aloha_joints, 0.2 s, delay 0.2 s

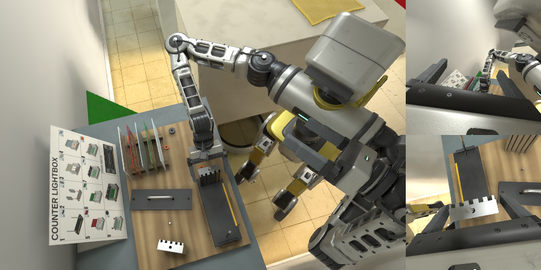R joints 86 72 -103 134 -106 45 5, 365 -155 981, 29 49 -82, 86 -51 1, 110. L joints 74 2 0 119 92 -92 160, 298 18 1430, 0 -100 -6, -84 3 -53, 110. Torso joints 469. Base. Camera 576 43 1845, -31 -34 -89, -69 72 -3
[1.287, 0.035, -0.009, 2.077, 1.609, -1.606, 2.798, 1.00, 1.505, 1.260, -1.793, 2.338, -1.845, 0.777, 0.090, 1.00, 0.469, 0.000, 0.000, 0.000]

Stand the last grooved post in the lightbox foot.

[1.286, 0.036, -0.007, 2.075, 1.610, -1.606, 2.796, 1.00, 1.652, 1.117, -1.720, 2.312, -1.749, 0.897, 0.259, 1.00, 0.469, 0.000, 0.000, 0.000]
